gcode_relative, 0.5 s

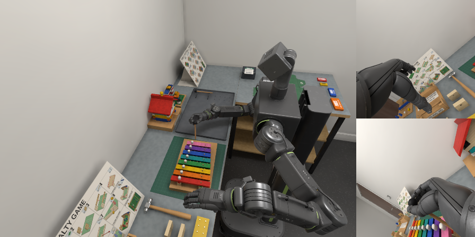R 448 -37 985, -6 98 20, 100 6 0, 18, tips 13 23 105, 18 54 106, 3 53 105, -8 34 56, -18 33 50. L 280 552 1179, 35 0 -94, -94 0 -35, 81, tips 13 10 103, 18 -89 104, 3 -90 105, -11 -90 102, -24 -88 86. Base. Camera 210 885 1845, 26 -71 -66, -95 -30 -7

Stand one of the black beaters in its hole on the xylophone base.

T1 G91 G1 X0.2 Y-0.9 Z-7.8 A0.0 B0.0 C0.0 S3.7
